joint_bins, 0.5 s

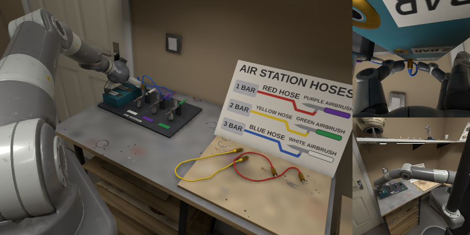R joints -71 76 -22 50 -53 42 -5, 618 671 971, 78 9 -62, -10 99 3, 28, tips 0 -27 158, 30 115 165, 0 24 161, -30 117 164. Torso joints 875. Camera 82 -305 1498, 52 65 -55, 79 -61 3

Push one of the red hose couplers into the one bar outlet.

125 123 127 136 128 127 131 46 128 128 128 128 128 128 128 128 128 128 135 122 128
